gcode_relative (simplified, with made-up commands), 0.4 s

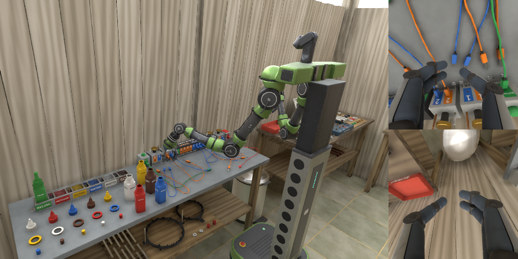R 483 -460 270, 43 -11 -90, 19 98 -3, 23, tips 0 -21 146, 12 19 147, -12 19 147. L 537 553 86, 6 -8 -99, 36 93 -5, 23, tips 0 21 145, 12 -19 146, -12 -19 146. Base. Camera -673 1376 902, 71 -60 -38, -63 -78 5

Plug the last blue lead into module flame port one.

T1 G91 G1 X0.0 Y0.0 Z0.0 A0.0 B0.0 C0.0 S22.9
T2 G91 G1 X-1.2 Y-1.5 Z-34.4 A0.0 B0.5 C-0.5 S22.6
